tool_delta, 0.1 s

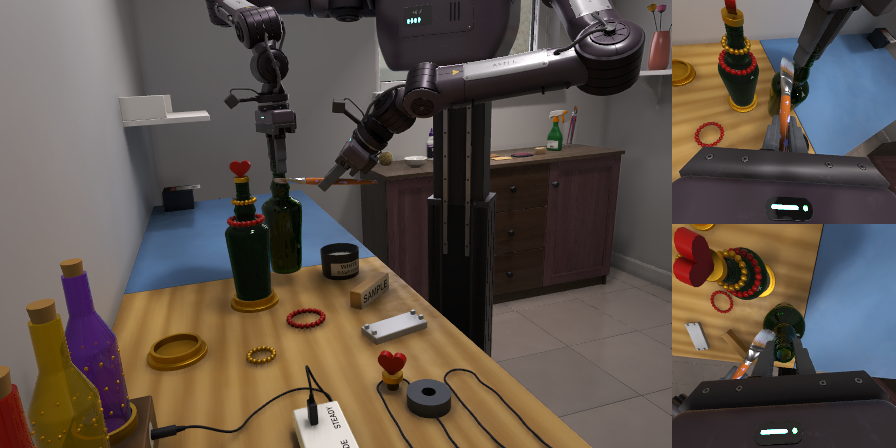R -134 162 1060, 0 100 0, -48 0 88, 26. L -31 194 1010, -67 68 30, 22 -20 95, 10. Base. Camera 429, -2 27 96, 100 6 0

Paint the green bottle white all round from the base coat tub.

R501499499500500553474 L499500500499499501490 B500500500
